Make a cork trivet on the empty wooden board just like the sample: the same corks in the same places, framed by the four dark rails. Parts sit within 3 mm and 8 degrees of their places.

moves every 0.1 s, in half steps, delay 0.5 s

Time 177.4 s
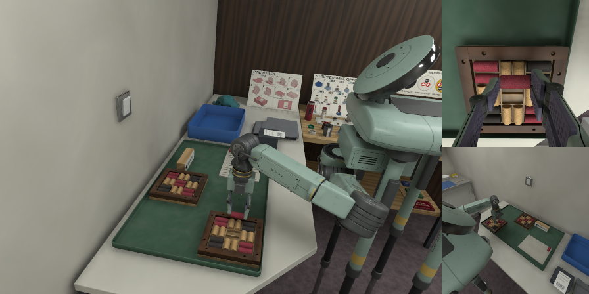C528 R526660443500600501599500483043e601618397

hold
hold
hold
R500516500
R500530500
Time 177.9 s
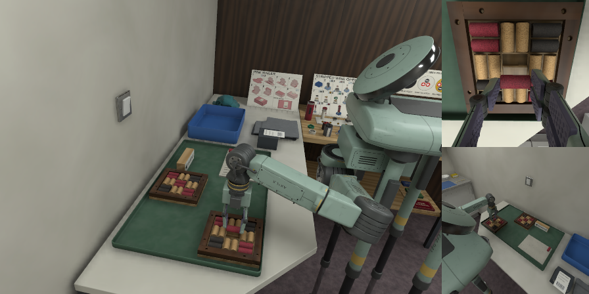C528 R523662431500600500599500483043e604620396

R500534500
R500528500
R500520500
R500512500500500500510
R500506500500500500507
hold
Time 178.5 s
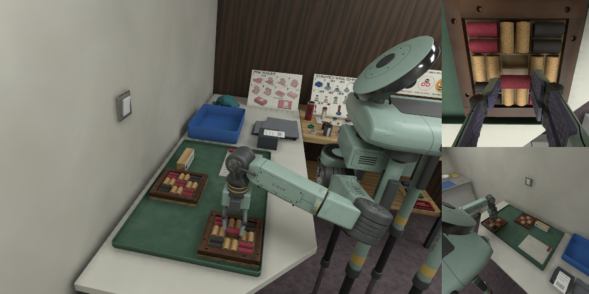C528 R523666431500600500599500483043e604622396

hold
hold
hold
R502488500
R501476506
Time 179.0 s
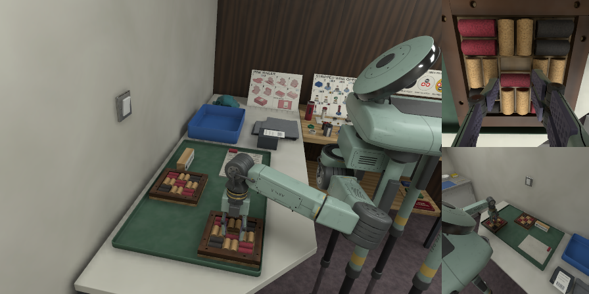C528 R523671431500600500599500483049e604625395

R502470532
R501472565
R502482599
R503492621
R505500631
R506500635
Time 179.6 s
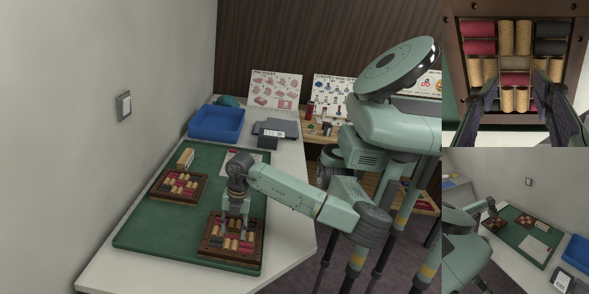C528 R523668432500600500599500483050e604623395

R506500633
R504500635
R504502635502502500500
R504500633e402496566
R504500635e400502577
